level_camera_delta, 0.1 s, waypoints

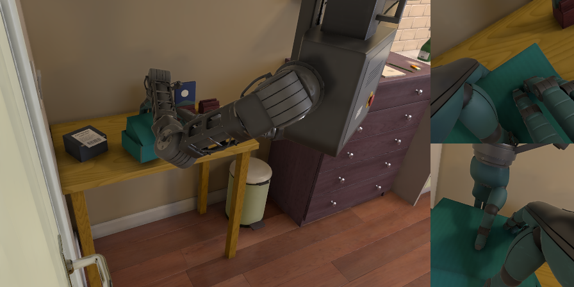R -131 650 1122, -58 78 23, -38 -51 77, 96, tips 18 -10 124, 21 105 124, 4 109 125, -13 107 122. L -192 654 1144, 15 97 -19, 63 -24 -74, 76, tips 11 -2 125, 21 -93 127, 4 -92 126, -12 -92 122. Base. Camera 752, 4 53 85, 100 -7 0

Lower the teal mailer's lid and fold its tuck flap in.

R502514503495501496490t498498499i500500500m495478502r499496501 L499496503503500502486t509488501i499496499m499499500r500499500
